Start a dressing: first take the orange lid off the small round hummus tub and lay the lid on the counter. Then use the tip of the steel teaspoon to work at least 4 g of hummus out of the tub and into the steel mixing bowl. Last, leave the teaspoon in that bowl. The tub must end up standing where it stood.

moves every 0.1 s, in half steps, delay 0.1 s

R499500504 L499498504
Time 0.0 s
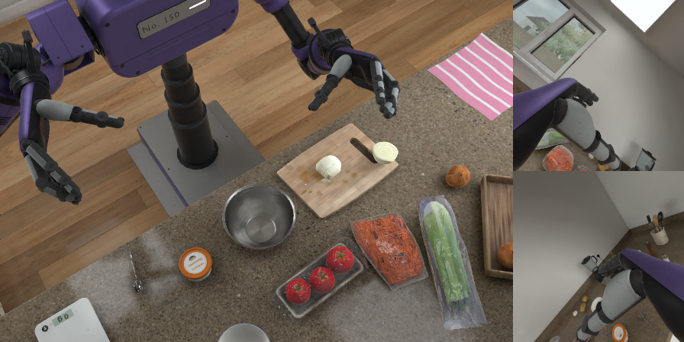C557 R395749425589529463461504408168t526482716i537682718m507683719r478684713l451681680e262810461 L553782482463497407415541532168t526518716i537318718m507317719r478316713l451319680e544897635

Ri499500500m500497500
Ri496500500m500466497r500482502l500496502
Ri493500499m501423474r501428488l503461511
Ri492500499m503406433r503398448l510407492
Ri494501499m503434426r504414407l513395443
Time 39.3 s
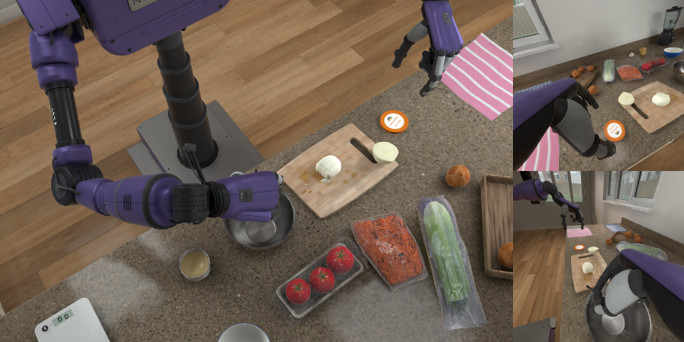C557 R488829450500581559600499501000t529570696i532592698m511577622r483572609l462570598e355821453 L615827544463591481453500588078t527490718i526347719m511424630r483430616l463431604e596774709

R499506474554502502500
R498508474552502503500
R497506478544502503500
R497504484535500502500
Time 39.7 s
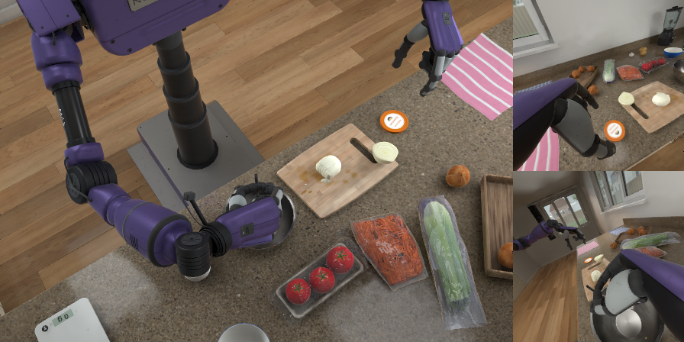C557 R488829446500550587600499500000t529570696i532592698m511577622r483572609l462569598e364823456 L615827544463591481453500588078t527490718i526347719m511424630r483430616l463431604e596774709

R499502491525500502500
R499502497514500503500
R497500501
R497498501499500502500
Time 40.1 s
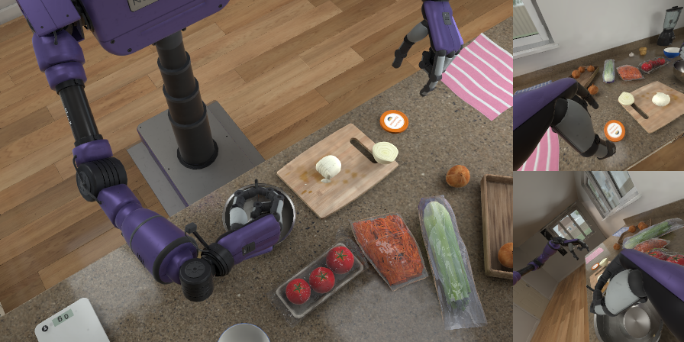C557 R487828443500529596600499500000t529570696i532592698m511577622r483572609l462570598e370823458 L615827544463591481453500588078t527490718i526347719m511424630r483430616l463431604e596774709

hold
hold
R499498504
R499496504498502499500
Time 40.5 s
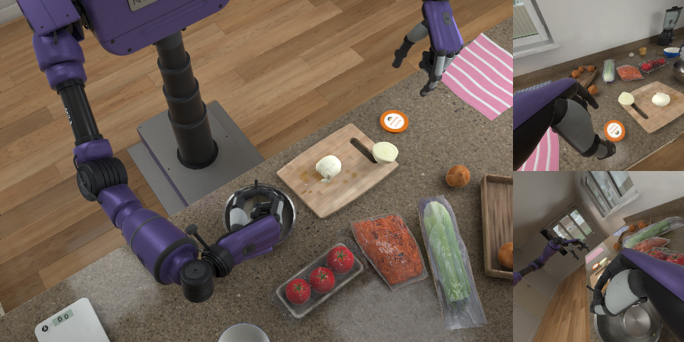C557 R487828443500529596600500500000t529570696i532592698m511577622r483572609l462570598e370823458 L615827544463591481453500588078t527490718i526347719m511424630r483430616l463431604e596775709

hold
R497498503
hold
hold
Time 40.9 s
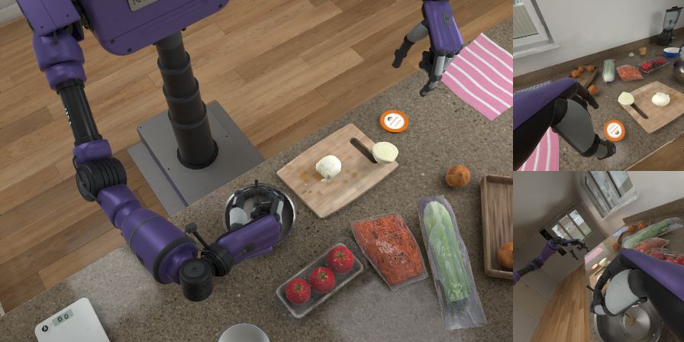C557 R487828443501530595600500499000t529570696i532592698m511577622r483572609l462570598e369823458 L615827544463591481453500588078t527490718i526347719m511424630r483430616l463431604e596775709

hold
hold
hold
hold
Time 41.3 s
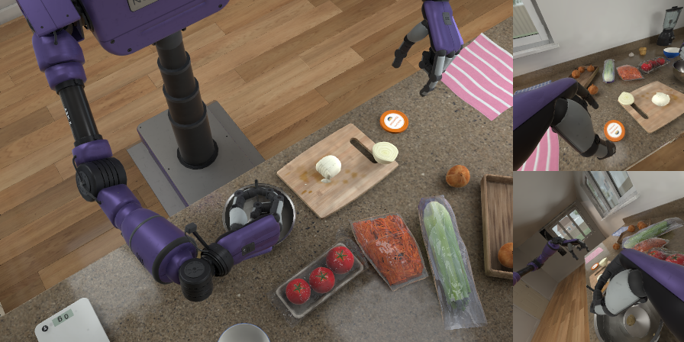C557 R487828443501530595600500499000t529570696i532592698m511577622r483572609l462570598e369824458 L615827544463591481453500588078t527490718i526347719m511424630r483430616l463431604e596775709

hold
hold
hold
hold
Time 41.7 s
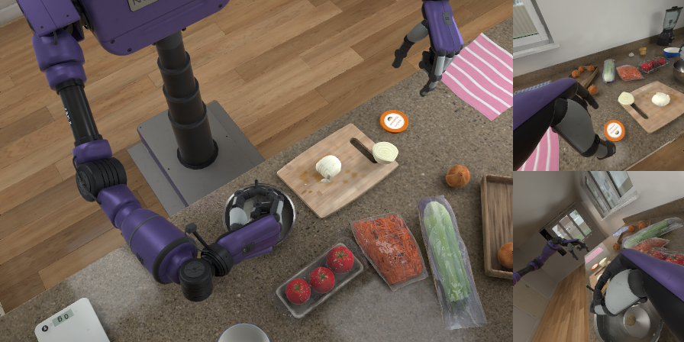C557 R487828443501530595600500499000t529570696i532592698m511577622r483572609l462570598e369824458 L615827544463591481453500588078t527490718i526347719m511424630r483430616l463431604e596775709

hold
hold
hold
hold
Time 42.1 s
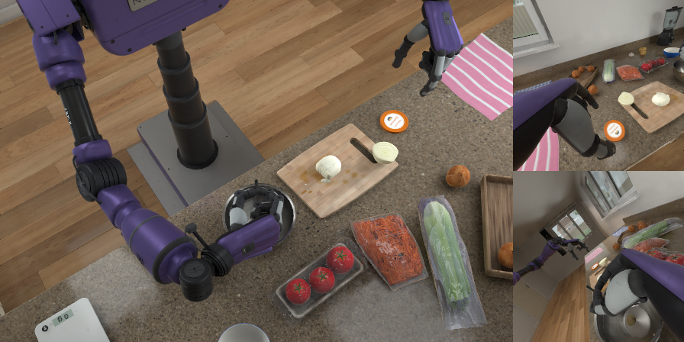C557 R487828443501530595600500499000t529570696i532592698m511577622r483572609l462570598e369824458 L615827544463591481453500588078t527490718i526347719m511424630r483430616l463431604e596775709

hold
hold
hold
hold
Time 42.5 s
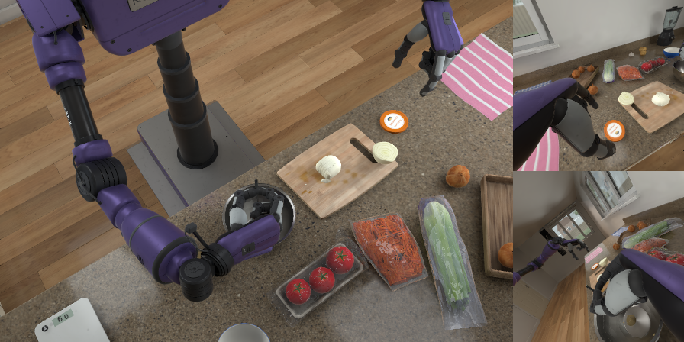C557 R487828443501530595600500499000t529570696i532592698m511577622r483572609l462570598e369824458 L615827544463591481453500588078t527490718i526347719m511424630r483430616l463431604e596775709

hold
hold
hold
hold
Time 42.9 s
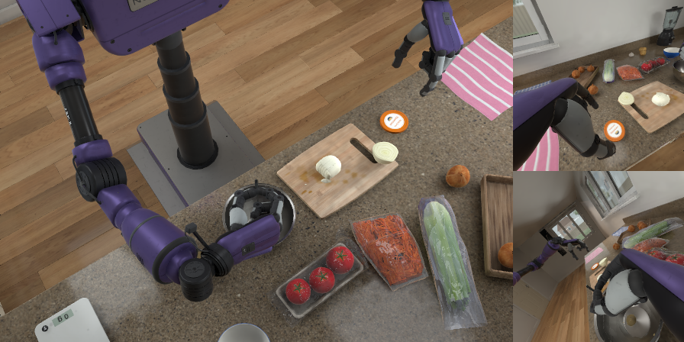C557 R487828443501530595600500499000t529570696i532592698m511577622r483572609l462570598e369824458 L615827544463591481453500588078t527490718i526347719m511424630r483430616l463431604e596775709

hold
hold
hold
R499502504491500501500
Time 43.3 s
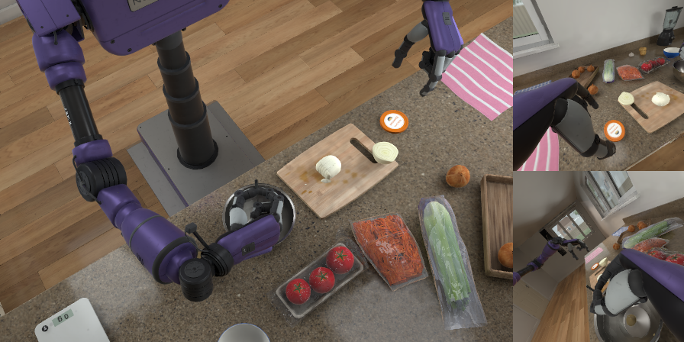C557 R487828443501530595600500499000t529570696i532592698m511577622r483572609l462570598e369824458 L615827544463591481453500588078t527490718i526347719m511424630r483430616l463431604e596775709

R497506508481500500500
R498510512471500498500e498478487
R497516516462500499500
R497520516458502500500
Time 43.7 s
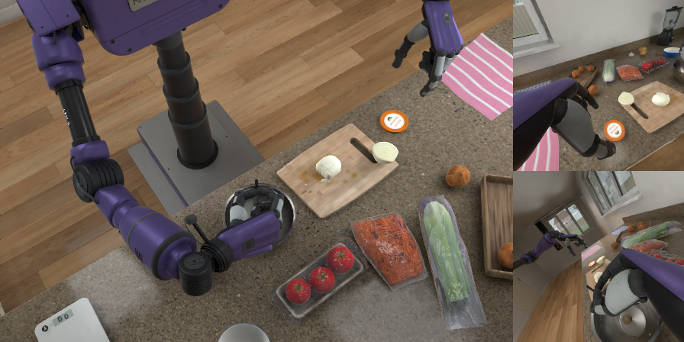C557 R488831444500542591600500500000t529570696i532592698m511577622r483572609l462570598e366823457 L615827544463591481453500588078t527490718i526347719m511424630r483430616l463431604e596775709

R498524516454502499500
R498530518455502497500
R497534516459500496500
R496540511467500497500
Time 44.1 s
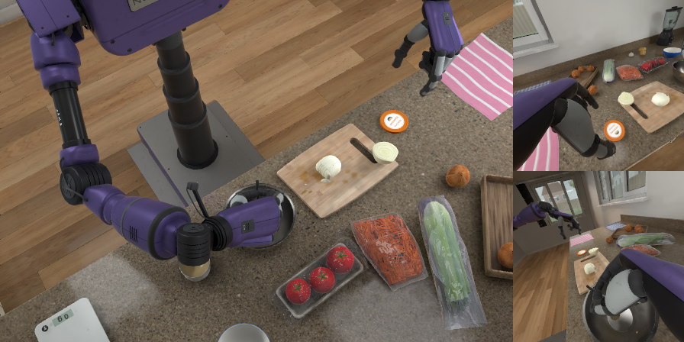C557 R488839446500570572600501499000t529570696i532592698m511577622r483572609l462569598e357824455 L615827544462591481454499589078t527490718i526347719m511424630r483430616l463431604e596775708

R498542506473500497500
R499542504479500499500
R497540503484500498500
R497532501488500498500
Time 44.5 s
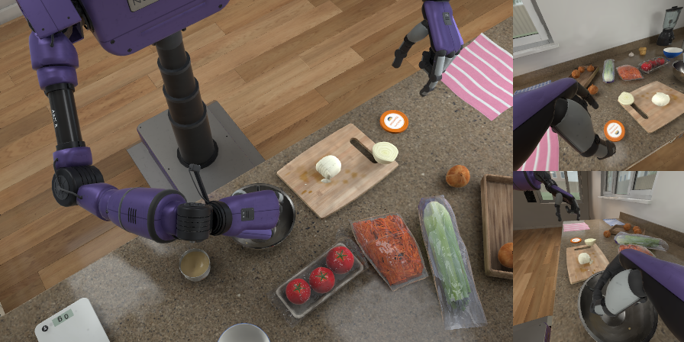C557 R488849446500584554600500499000t529570696i532592698m511577622r483572609l462570598e351827455 L615827544463591481453499589078t527490718i526347719m511424630r483430616l463431604e596775709

R498524499
R499516496496500499500
R499516497
R498508499
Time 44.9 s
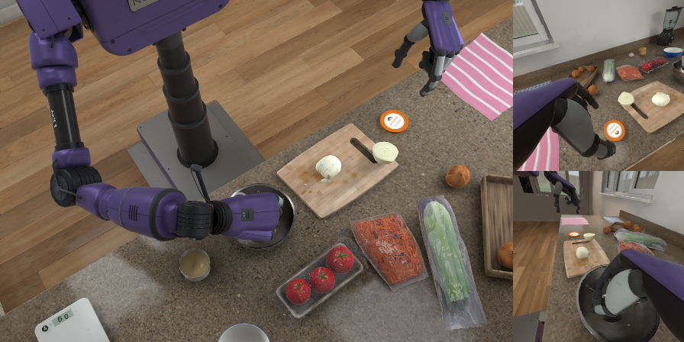C557 R488856445501588548600500499000t529570696i532592698m511577622r483572609l462570598e349829456 L615827544463591481453500588078t527490718i526347719m511424630r483430616l463431604e596775709

R497502501
hold
hold
hold
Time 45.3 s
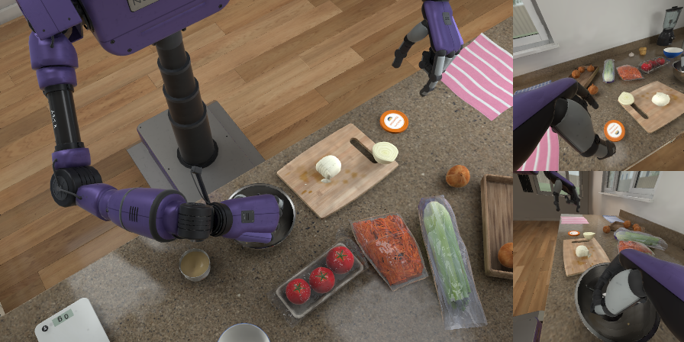C557 R487857445501588548600499499000t529570696i532592698m511577622r483572609l462570598e349829457 L615827544463591481453500588078t527490718i526347719m511424630r483430616l463431604e596775709

hold
hold
hold
hold
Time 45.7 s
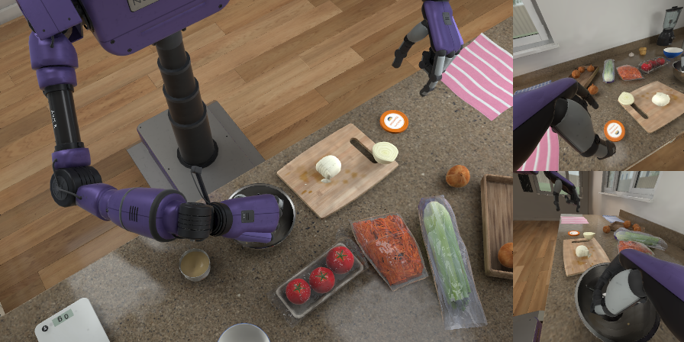C557 R487857445501588548600499499000t529570696i532592698m511577622r483572609l462570598e349829457 L615827544463591481453500588078t527490718i526347719m511424630r483430616l463431604e596775709

hold
hold
Rt501503499i500499499m500500503r500499502l501500502
Rt501500500i500501500m500500504r500500504l500500503
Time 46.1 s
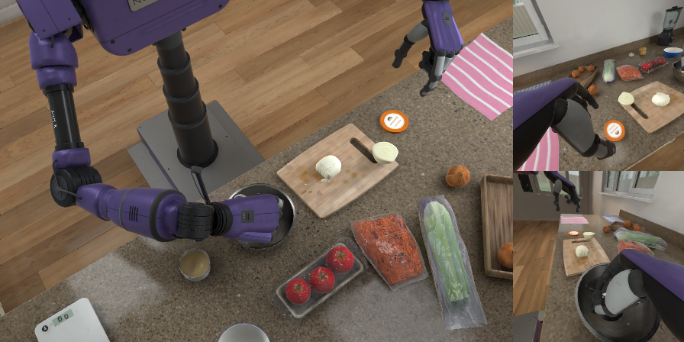C557 R487857445501588548600499499000t529570696i532592698m511577622r483572609l462570598e349829457 L615827544463591481453500588078t527490718i526347719m511424630r483430616l463431604e596775709

Rt500495500i499507500m500500504
Rt500486501i498514500m500500504r500500504l500500503
Rt500488500i498513500m500500504
Rr500499503l501499502
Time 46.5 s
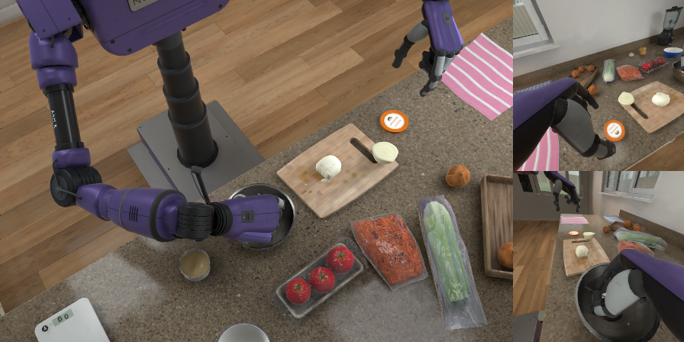C557 R487857445501588548600499499000t529564696i531599698m511576627r483571613l462569602e349829457 L615827544463591481453500588078t527490718i526347719m511424630r483430616l463431604e596775709

hold
Rl501499501
hold
hold
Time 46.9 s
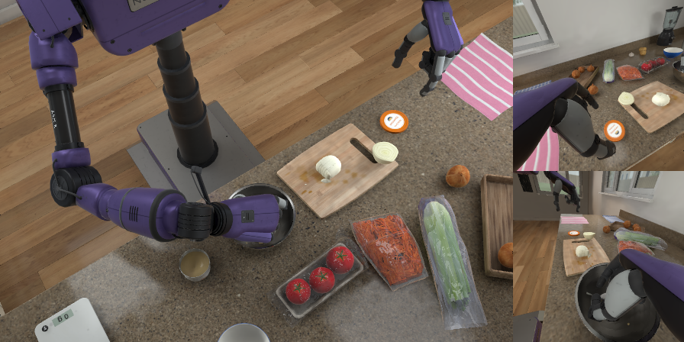C557 R487857445501588548600499499009t529556696i530607698m511576630r483570616l463568604e349829457 L615827544463591481453500588078t527490718i526347719m511424630r483430616l463431604e596775709

R497492501
R499472497
R499450496
R500434494502498501500
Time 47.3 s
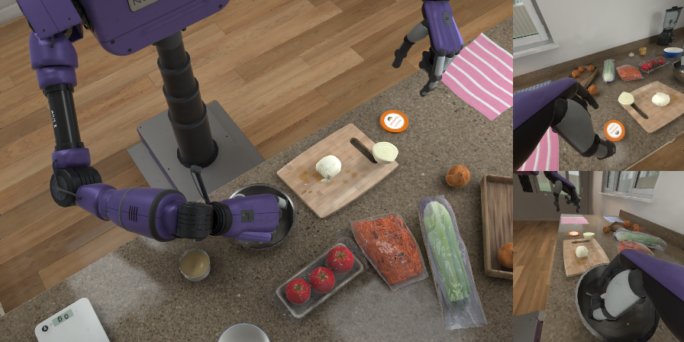C557 R487855444501588548600499499009t529556696i530607698m511576630r483570616l463568604e349829456 L615827544463591481453500588078t527490718i526347719m511424630r483430616l463431604e596775709

R498430493
R492430493e526456481
R483432494
R465432496
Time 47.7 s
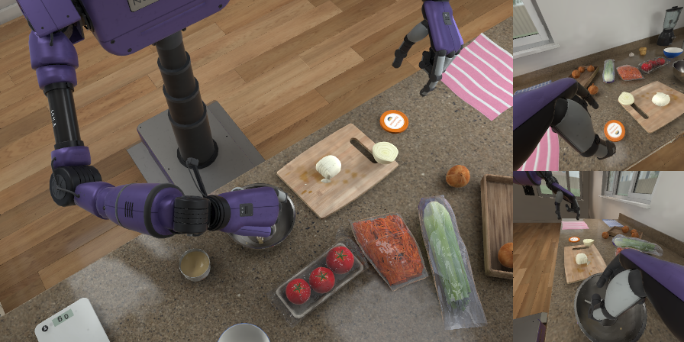C557 R487841443500587549600500500009t529557696i530607698m511576630r483570616l463568604e351822453 L615827544463591481453500588078t527490718i526347719m511424630r483430616l463431604e596775709

R449434499t500496500i499505500
R429438503t500488501i498513501
R416438504t499488502
R413440506
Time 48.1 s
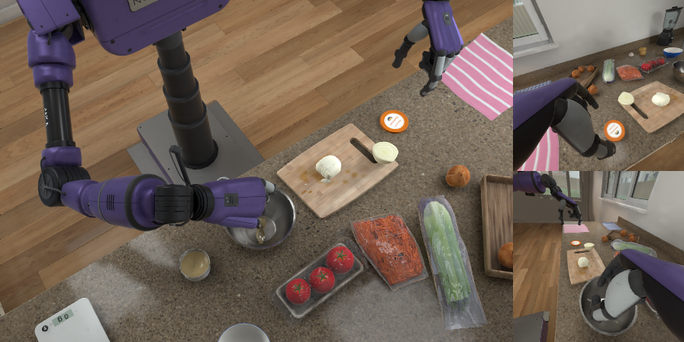C557 R477827442501588548600499499016t529552696i530613698m511576630r483570616l463568604e344817449 L615827544462591481453499589078t527490718i526347719m511424630r483430616l463431604e596775709

R421446506
R441462505
R461474501
R480488502
